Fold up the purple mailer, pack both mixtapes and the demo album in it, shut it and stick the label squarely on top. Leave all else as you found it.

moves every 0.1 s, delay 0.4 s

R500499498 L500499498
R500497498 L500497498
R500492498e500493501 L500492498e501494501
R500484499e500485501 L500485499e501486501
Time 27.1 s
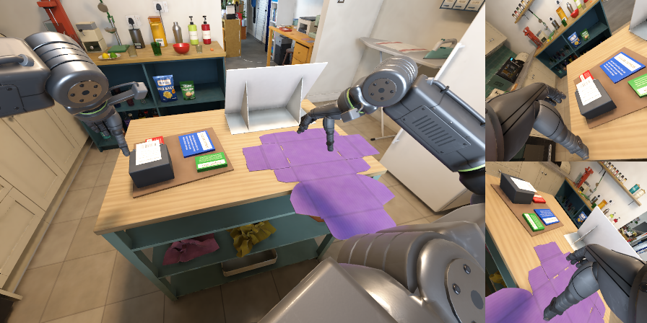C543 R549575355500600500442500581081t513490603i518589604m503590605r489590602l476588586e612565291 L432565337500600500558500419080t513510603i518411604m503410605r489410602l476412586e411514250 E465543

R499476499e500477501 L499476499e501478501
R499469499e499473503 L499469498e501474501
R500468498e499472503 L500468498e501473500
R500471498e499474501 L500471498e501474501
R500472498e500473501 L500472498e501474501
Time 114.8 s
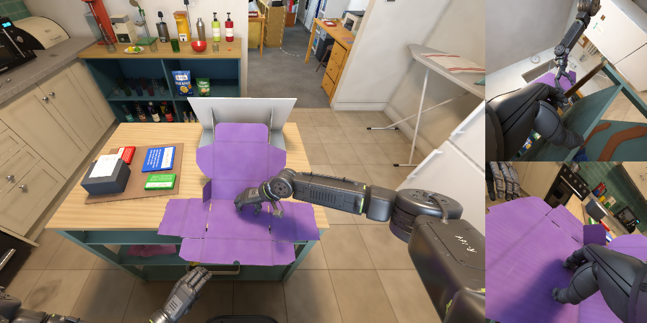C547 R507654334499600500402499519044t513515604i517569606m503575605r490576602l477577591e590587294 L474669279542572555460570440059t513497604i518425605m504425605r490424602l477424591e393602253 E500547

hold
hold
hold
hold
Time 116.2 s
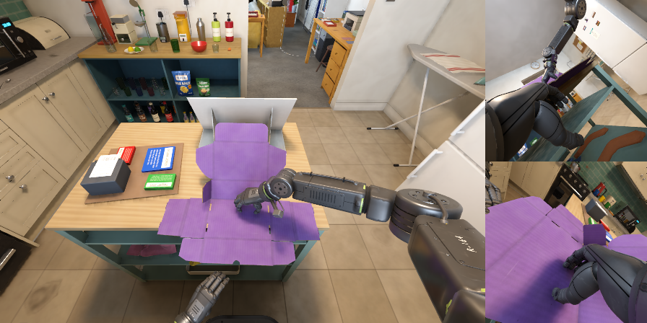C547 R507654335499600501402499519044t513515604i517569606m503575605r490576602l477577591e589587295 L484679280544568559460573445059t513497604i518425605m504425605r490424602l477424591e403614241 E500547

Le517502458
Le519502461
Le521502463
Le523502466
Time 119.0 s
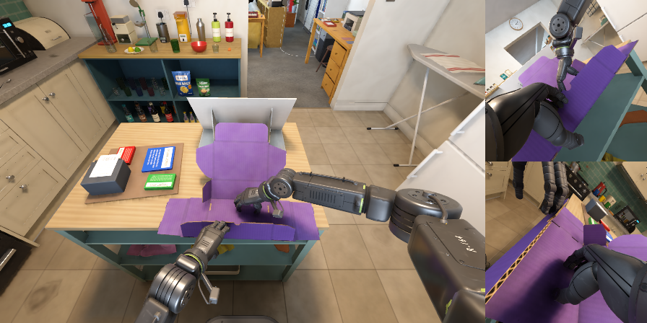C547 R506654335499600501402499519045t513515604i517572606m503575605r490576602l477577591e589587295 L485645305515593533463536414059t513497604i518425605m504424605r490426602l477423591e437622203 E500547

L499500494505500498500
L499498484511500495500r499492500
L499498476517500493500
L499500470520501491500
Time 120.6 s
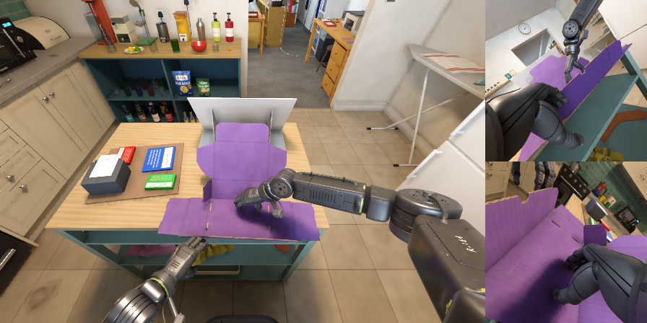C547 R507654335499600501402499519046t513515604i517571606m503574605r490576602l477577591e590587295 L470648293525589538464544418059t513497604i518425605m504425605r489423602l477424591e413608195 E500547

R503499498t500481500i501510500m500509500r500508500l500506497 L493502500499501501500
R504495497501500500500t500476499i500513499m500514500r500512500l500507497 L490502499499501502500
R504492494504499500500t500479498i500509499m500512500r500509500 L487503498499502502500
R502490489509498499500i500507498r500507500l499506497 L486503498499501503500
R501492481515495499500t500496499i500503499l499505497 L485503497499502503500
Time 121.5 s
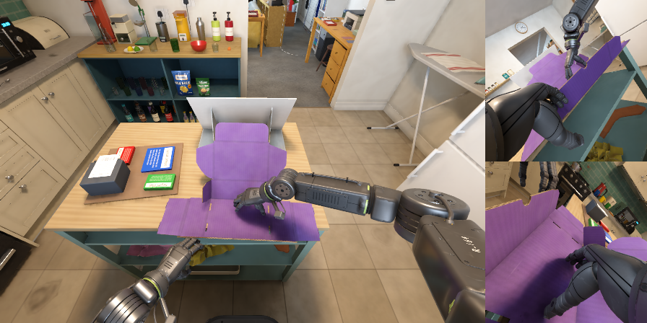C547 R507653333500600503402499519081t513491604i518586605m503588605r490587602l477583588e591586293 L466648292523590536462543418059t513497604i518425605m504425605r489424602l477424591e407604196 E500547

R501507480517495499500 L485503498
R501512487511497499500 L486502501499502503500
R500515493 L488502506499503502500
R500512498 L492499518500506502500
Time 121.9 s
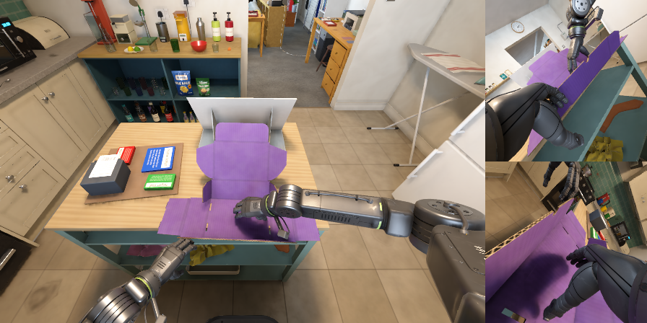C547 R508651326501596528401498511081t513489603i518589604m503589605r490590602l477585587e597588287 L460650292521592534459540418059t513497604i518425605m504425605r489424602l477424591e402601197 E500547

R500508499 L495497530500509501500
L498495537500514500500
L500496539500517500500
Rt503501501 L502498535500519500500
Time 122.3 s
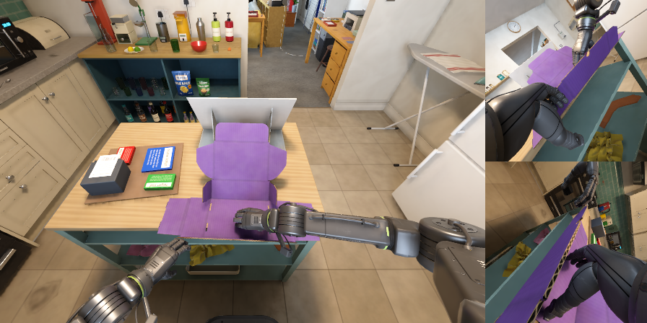C547 R508653321500591542400498506081t513489603i518589604m503589605r490590602l477585587e599594282 L456651292519592533456538419059t513497604i518425605m504425605r489424602l477424591e397598200 E500547

Ri503500500 L504500530500520500500
L505501524500518500500
Rt504502501i504500500 L504500517500516501500m500498500
L504499512499513501500
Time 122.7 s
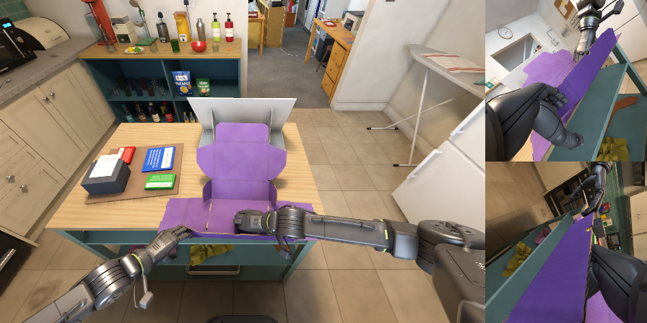C547 R508655321500590543400497506081t511489603i516589604m503589605r490590602l477585587e599595282 L455650303523592530445538426059t513497604i518425605m504425605r489425602l477424591e386594220 E500547

Ri504500500 L506499508499512500500m499497500
Rt504502501i504499500 L509497506499512501500
Ri505499500 L516494503497515504500i500499501
L523490499495517509500m500499500
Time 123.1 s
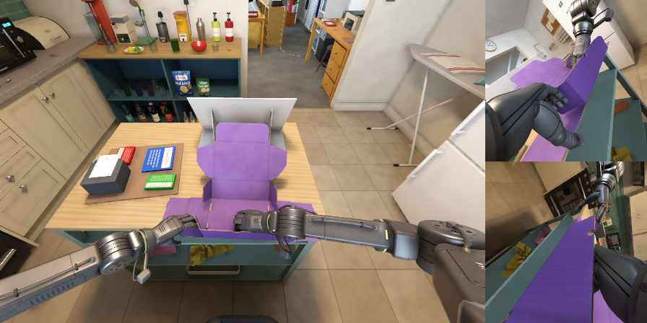C547 R508655321500590543400497506081t511489603i516589604m503589605r490590602l477586587e599595281 L457650311529592526432538438059t513497604i518425605m504426605r489424602l477424591e380584243 E500547

Rt504503501i505497501 L529489491493517513500i500497500m501501500
Rt504503501i504495502 L531491485493514515500i500496500
Ri504493502 L526494483494510512500
Rt504504501i504491503 L518497487496507508500i500496500
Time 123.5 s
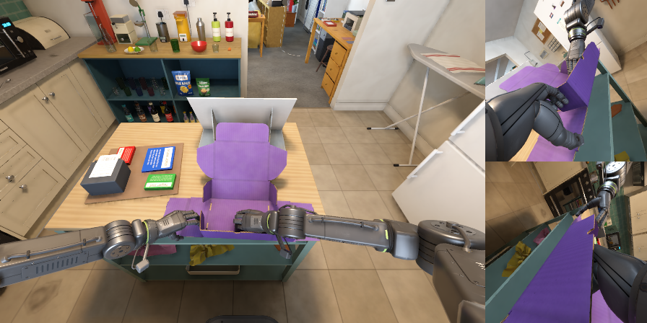C547 R508655321500590543400497506081t512489603i517589603m503589605r490590602l477586587e599594281 L459650314531593521423537448059t513497604i518427605m503424605r489424602l477424591e379574259 E500547

Ri504490503 L507498493
Ri503488504 L496500498500501500500i501498499
Rt505505502i503487503 L480502503502498496500
Rt505506502i503487503 L464503508503494493500i501500500
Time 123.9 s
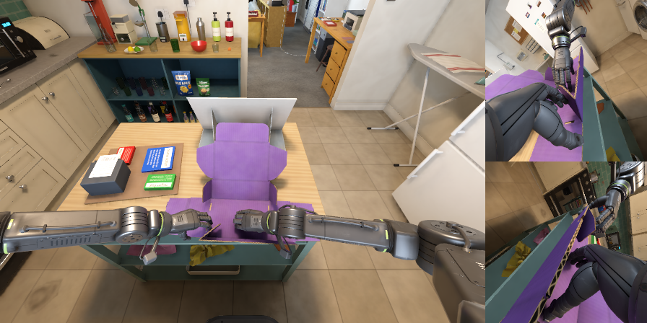C547 R508655321500590543400497506081t512488603i517589603m503589605r490590602l476586587e599594281 L468647310519598508410521461060t513497604i517425606m504424605r489424602l477424591e383567271 E500547

L451505511505492490500i501501500
Rt505507502 L448506509506489489500i501502500e490483485
L456509502507487489500i500502500e485506467
Rt505508502 L467512493508485489500e482524452
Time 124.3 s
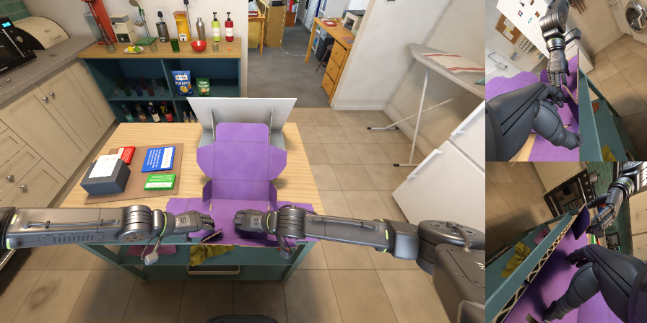C547 R508655321500590543400497506081t512488602i517588604m503589605r490590602l476587587e599594281 L467647309518598507409519463061t513497604i517422605m504424605r489424602l477424591e383566272 E500547

L476515486510483490500
L479516483511481490500
Rt504507502i504488503 L482516482512480491500
Rt504505501 L483517482511479491500
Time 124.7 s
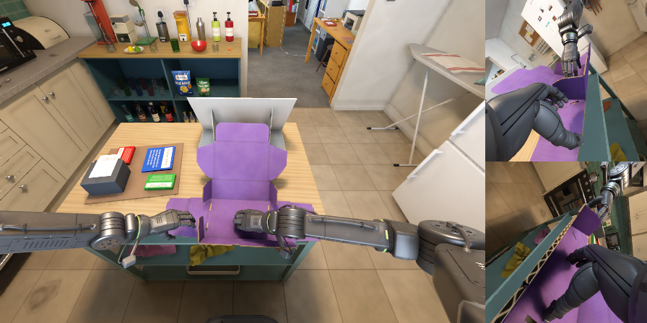C547 R508655321499590543400497506081t513488602i517588604m503589605r490590602l476587586e599594281 L452648312529594516417533455060t513497604i518424605m504424605r489424602l477424591e380560267 E500547

L485517482511479490500
L485517482511479490500
L486517481511480490500
L486517482511481491500
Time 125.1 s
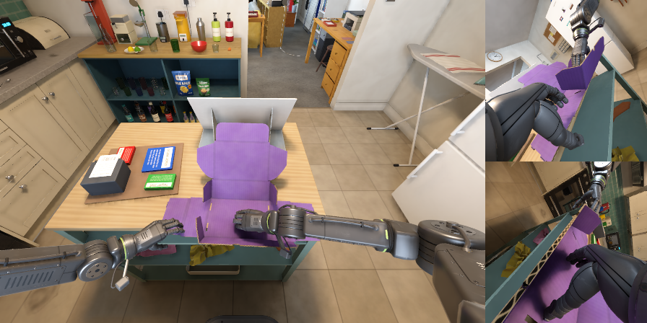C547 R508655321500590543400497506081t513489603i517588604m503589605r490590602l476587586e600594281 L445653308535588533432548444060t513497604i518424605m504424605r489424602l477424591e377569254 E500547

L488516483510482491500
L490513486509485492500
L494508490506490495500
L498504495503494497500
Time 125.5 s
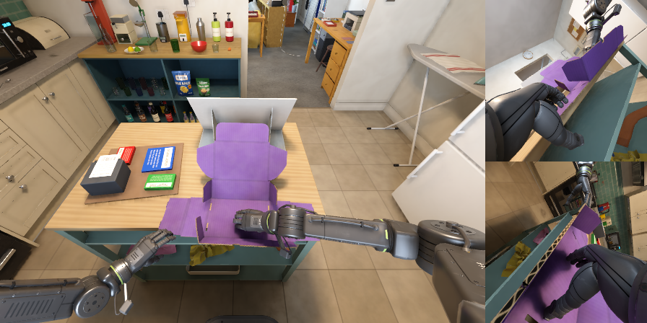C547 R508655321500590543400497506081t513490603i518588605m503589605r490590602l476587586e599594281 L440659303535578552453562438060t513497604i518424605m504424605r489424602l477424591e378576251 E500547

L500501498
Rt505503500
hold
hold
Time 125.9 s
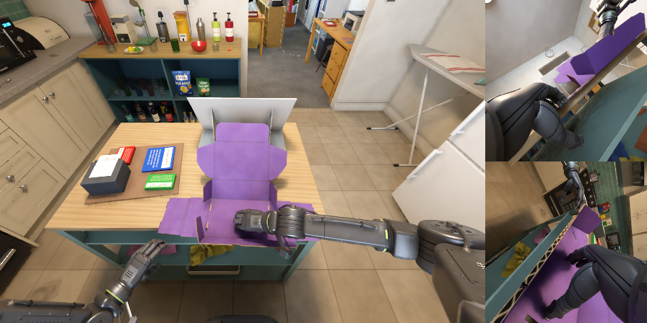C547 R508655321500590543400497506081t513490603i518588605m503589605r490590602l476587586e599594281 L436663298531569566471573438060t513497604i518424605m504424605r489424602l477424591e381584251 E500547

hold
Rt505504501
hold
hold
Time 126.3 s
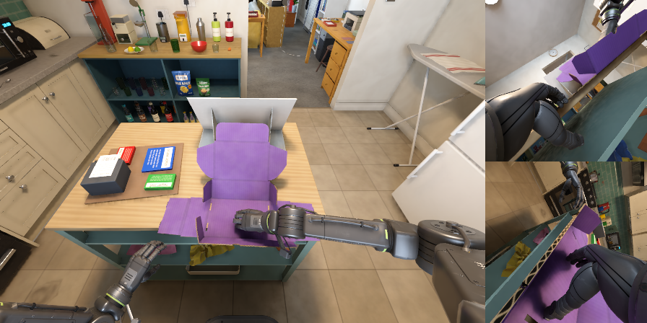C547 R508655321500590543400497506081t513489602i518587605m503589605r490590602l476587586e599594281 L435663298530568567473573438060t513497604i518424605m504424605r489424602l477424591e381585251 E500547

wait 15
Rt504504501
hold
hold
Ri503488503
hold
hold
hold
hold
hold
hold
hold
hold
hold
hold
hold
hold
hold
Ri503489502 Le499501495
Le498503487
L501500499e497504478
Ri503488503 Le498505472
Le499506470
Le500506470
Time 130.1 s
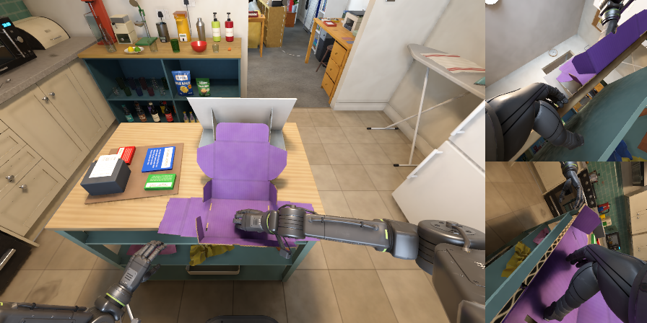C547 R508655321500590543400497506081t513489602i518587605m503589605r490590602l476587586e599594281 L435663298530568567473573438060t513497604i518424605m504424605r489424602l477424591e381585251 E500547

Le501507470
L501499500e503508469
Le505509468
Le507510466
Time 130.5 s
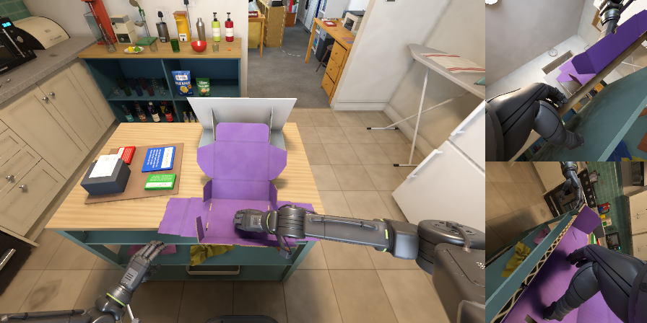C547 R508655321500590543400497506081t513489602i518587605m503589605r490590602l476587586e599594281 L436663298530568567473573438060t513497604i518424605m504424605r489424602l477424591e381587243 E500547

Le509511464
Le512512463
Le516514462
Le520515461
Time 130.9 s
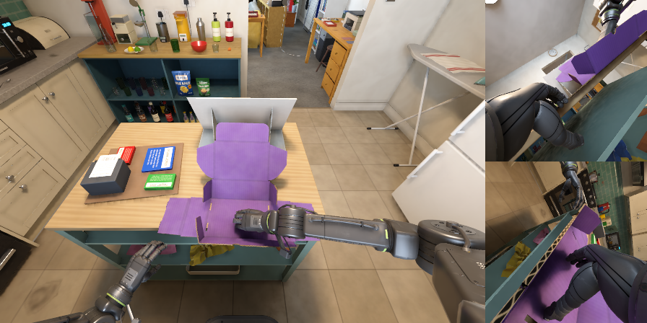C547 R508655321500590543400497506081t513489602i518587605m503589605r490590602l476587586e599594281 L436663298530568566473573437060t513497604i518424605m504424605r489424602l477424591e382589232 E500547

Le523517461
Le525517463
Le527518466
Le529517469
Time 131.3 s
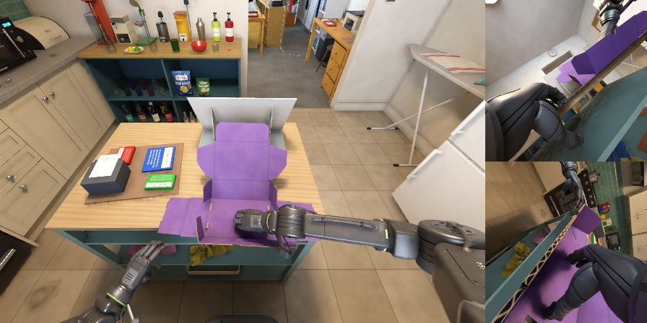C547 R508655321500590543400497506081t513489602i518587605m503589605r490590602l476587586e599594282 L436663298530568567473573438060t513497604i518424605m504424605r489424602l477424591e385593221 E500547

L500500500e525514477
L500500500e516509486
Le508504494
hold
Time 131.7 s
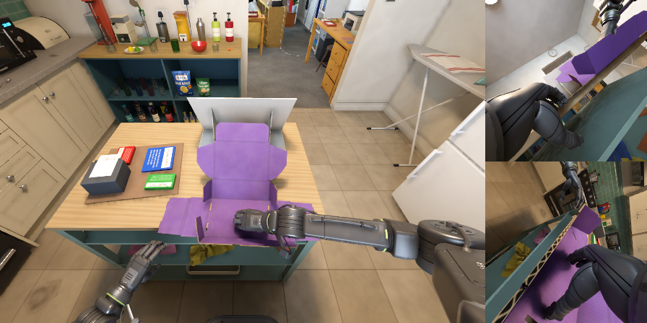C547 R508654321500590543400497506081t512489602i518587605m503589605r490590602l476587586e599594282 L436663298530568567473573438060t513497604i518424605m504424605r489424602l477424591e393598209 E500547

hold
hold
hold
hold
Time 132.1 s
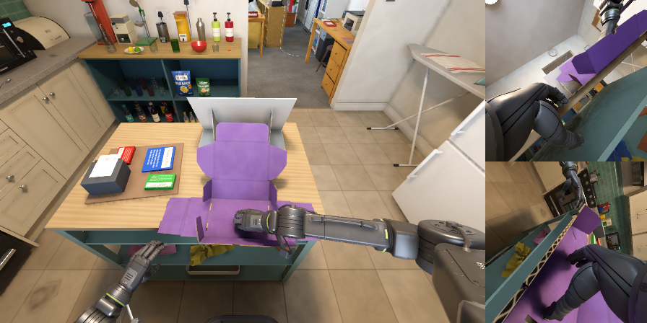C547 R508655321500590543400497506081t512489602i517587605m503589605r490590602l476587586e599594282 L435663298530568567473573438060t513497604i518424605m504424605r489424602l477424591e399602203 E500547

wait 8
L500507499t500503500i500498500m500497500r500497500l500496499
L499515499t500509500i500492500m500492500r500492500l500493497
L498526502t500513499i500490500m500486500r500488500l500489495
L498531507t500511499i500492500r500491500
L498523516500501501500i500494499r500494500l499494497
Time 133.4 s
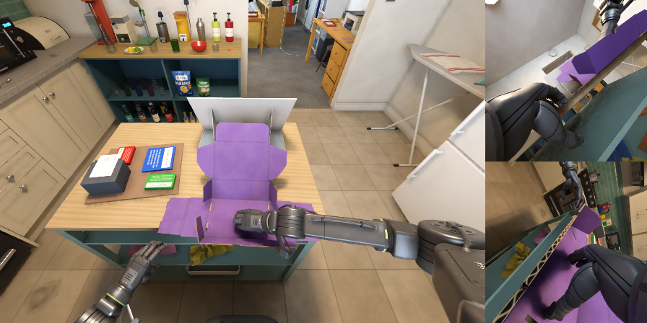C547 R508655321500590543400497506081t512489602i518587605m503589605r490590602l476587586e599595282 L435663298530568567473573438060t513497604i518424605m504424605r489424602l477424591e399602203 E500547

L499507524500502501500r500497500
L498484523499505501500
L497467518499509501500
L496457513499514501500
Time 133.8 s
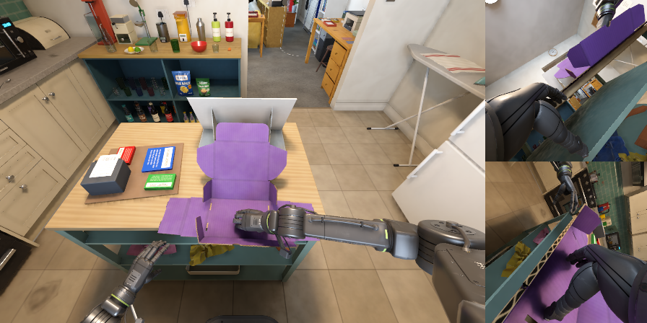C547 R508655321500590543400497506081t512489602i518587605m503589605r490590602l476587586e599594282 L435672299530568567473574438080t513510603i518413605m504411606r489413602l477413586e401606206 E500547

L498455512498519501500
L504453514497522502500
L510451516496524502500m499499499
L518451516496523503500
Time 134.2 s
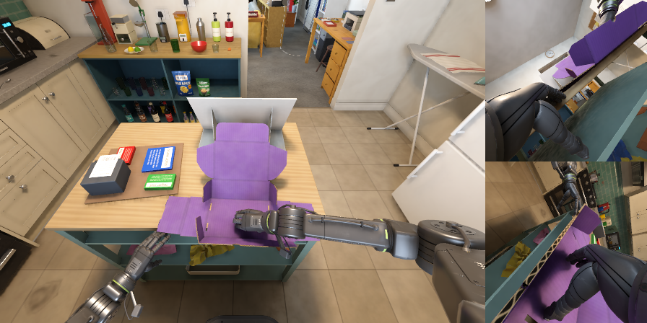C547 R508655321500590543400497506081t512489602i518587605m503589605r490590602l476587586e599594282 L434667306534569565468573439080t513511603i518411604m504410606r489410602l476412586e398605212 E500547

L525452514496521503500
L534456509496518504500
L541460506497515504500
L544468502497511504500
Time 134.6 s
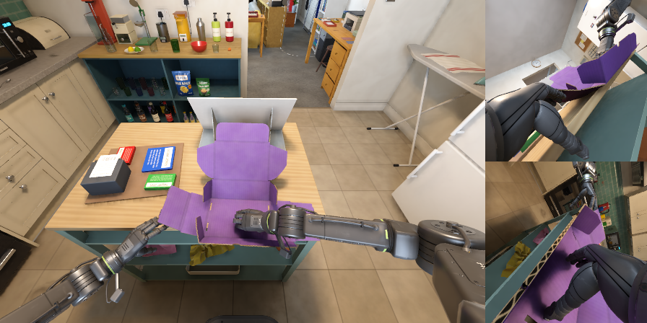C547 R508655321500590543400497506081t512489602i518587605m503589605r490590602l476587586e600594282 L436651310547571552452570447080t513511603i518411604m504411605r489410602l476412586e384592222 E500547

L541475500498507503500i500497499
L526486499
L507496499500501500500i500497499
L483508500501497498500i500497499
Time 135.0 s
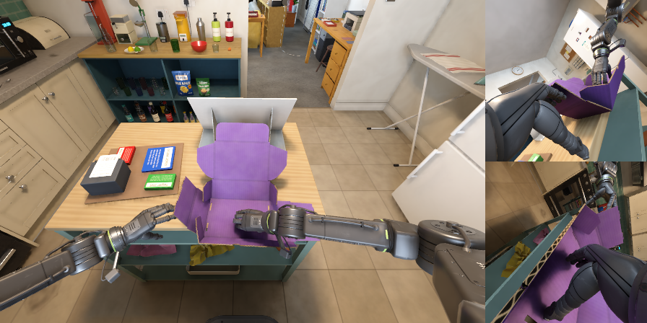C547 R508655321500590543400497506081t512489602i518587605m503589605r490590602l476587586e600594281 L447637313552576539439565455080t513511603i518413605m503410605r489410602l476412586e377580234 E500547

L467516500503493497500
L464522500503487496500
L468524499504481496500i501499500
L474525498504477497500
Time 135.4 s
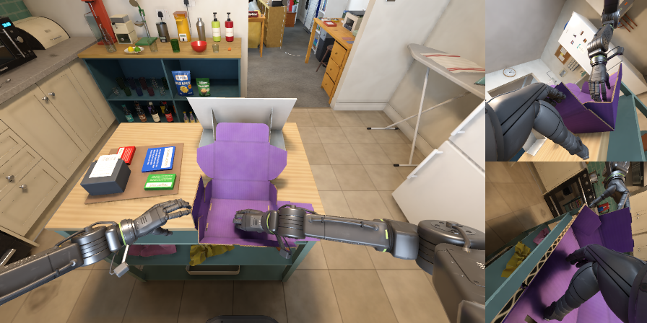C547 R508655321500590543400497506081t512489602i518587605m503589605r490590602l476587586e599594281 L455633313552577536436563456080t513511603i517411604m503410605r489410602l476412586e377578238 E500547

L477525497503476498500i501500500
L480522497502479499500
L485518497502483499500i500501500
L490511498502489499500
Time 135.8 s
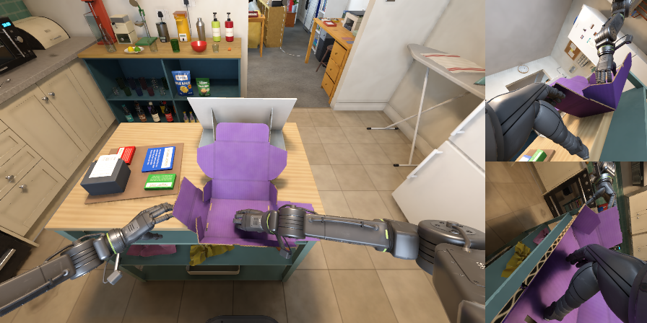C547 R508655321500590543400497506081t512489602i518587605m503589605r490590602l476587586e600594281 L443640314550573546446568450080t513511603i518410604m503410605r489410602l476412586e378581231 E500547

L496506499
hold
hold
hold
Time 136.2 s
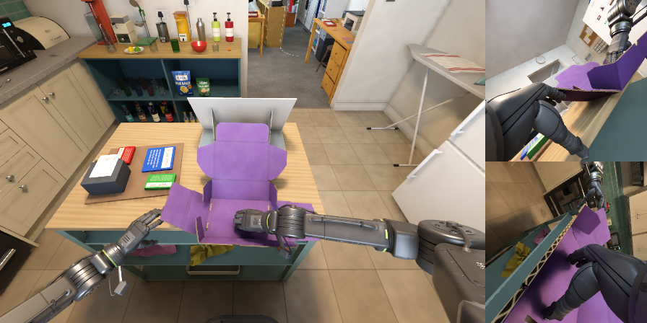C547 R508655321500590543400497506081t512489602i518587605m503589605r490590602l476587586e599594282 L436647313540571558460570441080t513511603i518412605m503410605r489410602l476412586e385591219 E500547

hold
Ri504488502
hold
hold
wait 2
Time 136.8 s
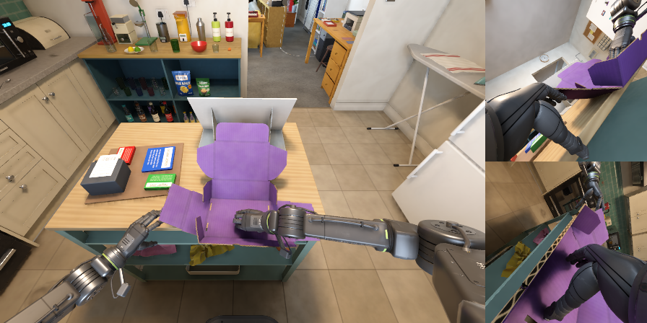C547 R508655321500590543400497506081t512489602i518587605m503589605r490590602l476587586e599594282 L436647313538570560463571441080t513511603i518415605m503410605r489410602l476412586e387594216 E500547

hold
hold
hold
hold
Ri503488503
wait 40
R502504500
R503502500
R502496500
R502489500499500499500i502489502
R502481502496501499500t502502500
R501474504492502500500t498498500i499500500
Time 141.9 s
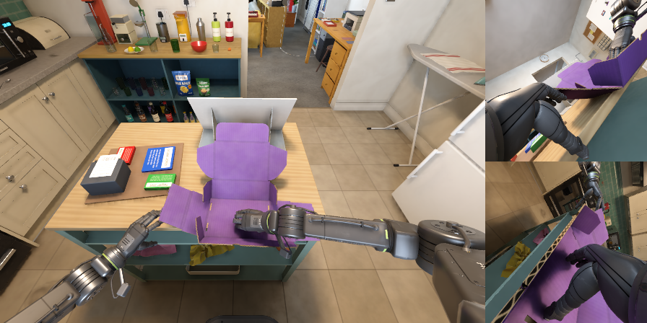C547 R508655321500590543400497506081t513489602i518587605m503589605r490590602l476587586e599594282 L436648313538570560463571441080t513511603i518415605m503410605r489410602l476412586e387594216 E500547

R500468508487505501500t497497500i498510498
R499465512482506502500t497497500i498512497
R499462514478507502500i499510498
R500462515476507502500
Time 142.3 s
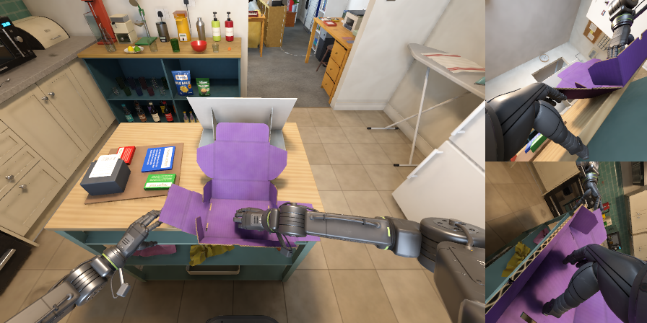C547 R508652321500591541400498506077t516493603i520576607m503589605r490590602l476587586e600593282 L435647313538570560463571440080t513511603i518415605m503410605r489410602l476412586e387594216 E500547

R504465518476506502500
R510470522476504503500
R521480531477500503500
R532489539477496503500
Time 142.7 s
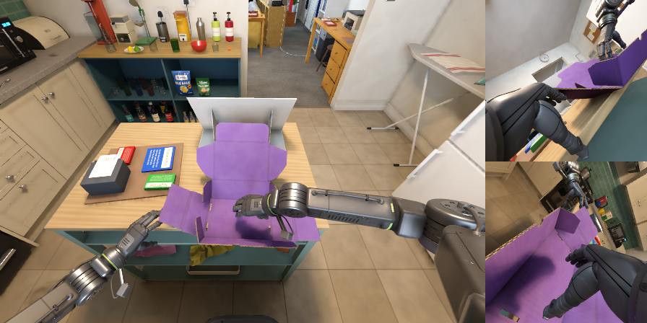C547 R508641324501597524401498513081t513490603i518587605m503589605r490590602l476587586e600585288 L435647313538570560463571441080t513511603i518415605m503410605r489410602l476412586e387594216 E500547

R539495545477493503500
R541498545477492503500
R536499538480493503500
R528499528485495502500e470495518
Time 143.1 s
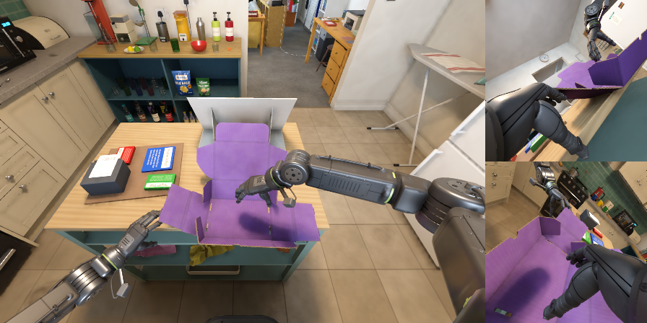C547 R511631331500600497402501518081t513490603i518589604m503589605r490590602l476587586e598577293 L436647313538570560463571441080t513511603i518415605m503410605r489410602l476412586e387594215 E500547

R517499516491497501500e479492514
R509499507e489491509
hold
hold
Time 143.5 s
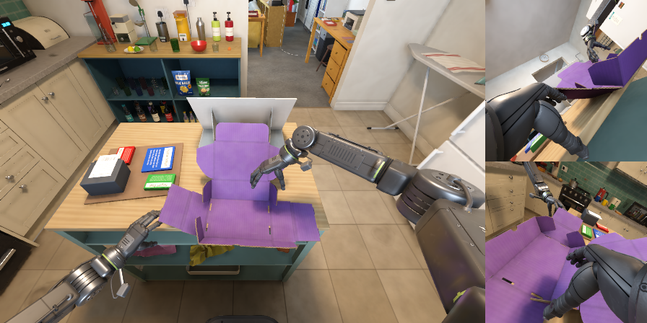C547 R523630345498596471400501510081t513490603i518589604m503589605r490590602l476587586e590577298 L435647313538570560462571440080t513511603i518415605m503410605r489410602l476412586e387594215 E500547

hold
hold
hold
hold
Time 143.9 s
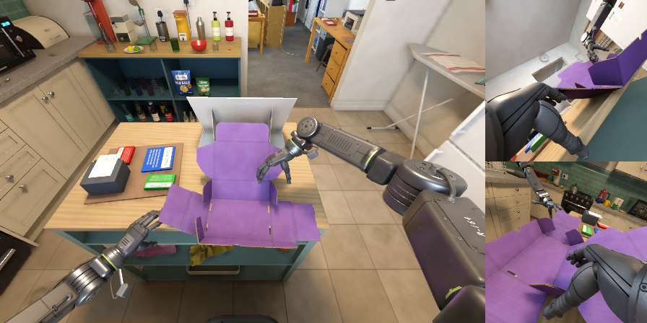C547 R527629349498593463400500507081t513490603i518589604m503589605r490590602l476587586e585575301 L436647312538570560463571440080t513511603i518415605m503410605r489410602l476412586e387593215 E500547

L500499498
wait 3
L501499499
hold
hold
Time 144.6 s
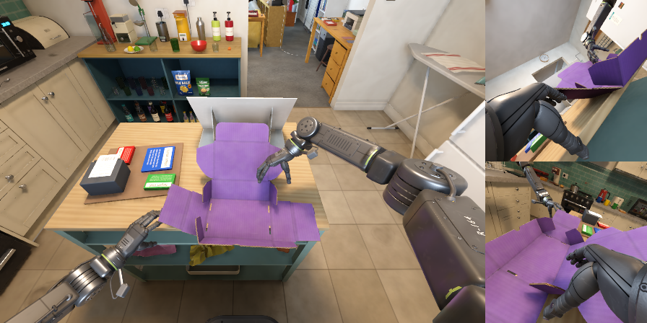C547 R528630349498593463400501507081t513490603i518589604m503589605r490590602l476587586e585574302 L435647312538570560463571441080t513511603i518415605m503410605r489410602l476412586e387593215 E500547

hold
Rt500499500i499502500
Rt500493498i499508497m500505498r500502499l500502499
Rt498486493i500515491m500512493r500508495l499506496
Rt499483488i500517489m500518488r500512492l499509493
Rt498486489i500515488m500513490r500518487l498515487
Rt499492491i500507493m500511491l499512489
Rt499496496i500505494l498511488
Rt502498498r500504497
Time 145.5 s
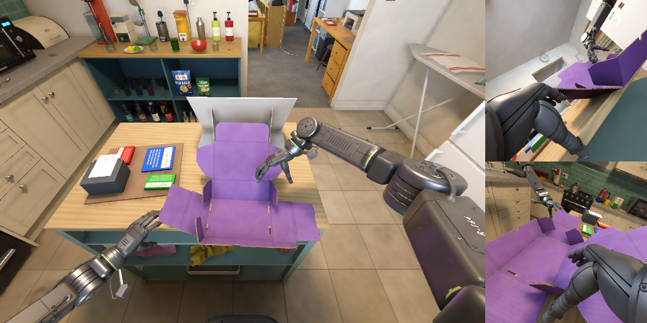C547 R528630349498593463400501507081t512481599i518598600m503597602r489594600l476590585e585574302 L435647312538570560463571441080t513511603i518415605m503410605r489410602l476412586e387593215 E500547

Rt502499499
hold
hold
hold
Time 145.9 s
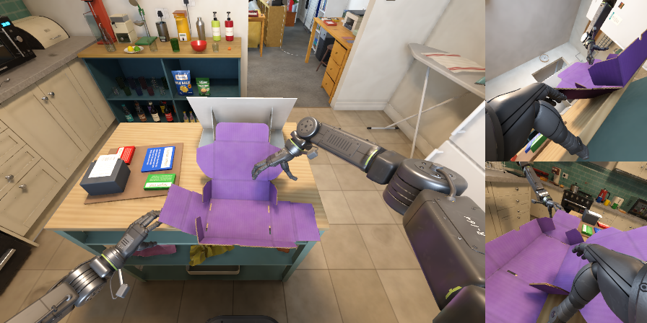C547 R528630349498593463400501507081t511470590i518608592m503610592r489609589l475602573e585574302 L435647312538570560463571441080t513511603i518415605m503410605r489410602l476412586e387593215 E500547

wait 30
R501506496t500503503i500496503m500497503r500496503l502496504e500500500
R501515493t500504505i500494505m500495505r500494504l502495505e500501499
R500531486r500494504e501509496
R500545481t500503503i500494504m500495504r500495504e501518492
R500550478t500502501m500495503r500496503e500523491
R500546479501499500500t500502501
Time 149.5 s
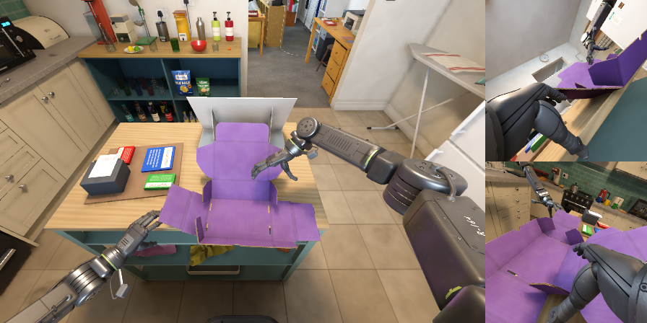C547 R528630349498593463400501507081t513469589i518610590m503610591r489611588l475603573e585574302 L435647312538570560463571441080t513511603i518415605m503410605r489410602l476412586e387593215 E500547

R500534482503499500500t500503502r500499501
R499522484506500500500t500502501i500499501
R499512484510500500500t500512506i500493504m500495502
R499507482512500500500t500502501i501500500m500499500
